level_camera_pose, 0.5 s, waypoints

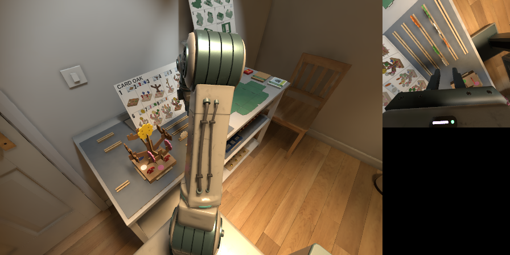R -14 484 607, 0 100 -1, 27 -1 -96, 30. Base. Camera 684, 0 70 71, 100 0 0
R497621402500600499527499404030 B500500500

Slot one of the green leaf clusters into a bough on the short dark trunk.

R501648414500600500568500427030
